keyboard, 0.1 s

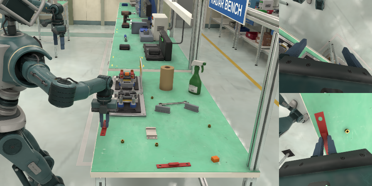R -139 687 1238, 0 100 0, 100 0 -2, 13. L -464 457 1776, 0 100 0, -54 0 84, 110. Base. Camera 1619, 1 39 92, 100 -3 0

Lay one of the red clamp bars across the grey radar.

R> a2 r2 w22 x13
